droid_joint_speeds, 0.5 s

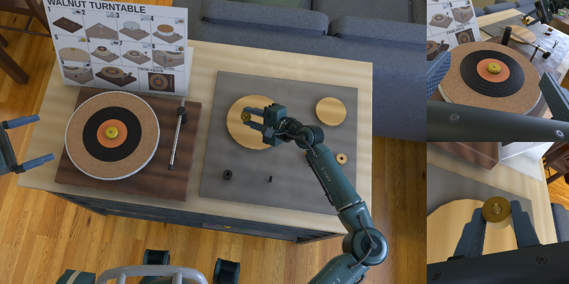R joints 88 45 -90 78 -49 41 -106, 627 -128 112, 39 77 -50, 69 12 71, 31. L joints 67 98 -61 96 -16 60 -74, 440 398 236, 55 -80 -24, -82 -57 0, 108. Torso joints 336. Base. Camera 195 -79 1137, 31 4 -95, 14 -99 0

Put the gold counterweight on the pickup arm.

[-0.03, -0.46, -0.01, -0.13, -0.37, -0.52, -0.16, 0.99, 0.00, 0.00, 0.00, 0.00, 0.00, 0.00, 0.00, 0.02, 0.000, 0.000, 0.000, 0.000]
